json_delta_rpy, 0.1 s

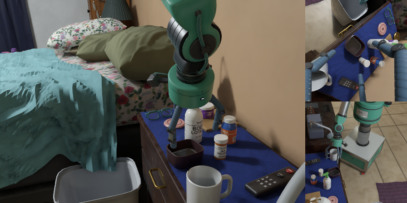R 880 127 147, 43 20 -88, 53 74 42, 128. Camera 307 -104 454, 81 48 -35, 50 -87 -4

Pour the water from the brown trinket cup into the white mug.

{"arm": {"position": {"x": 2.0, "y": 0.5, "z": -4.6}, "rotation": {"roll": -0.7, "pitch": -0.2, "yaw": 0.6}}}
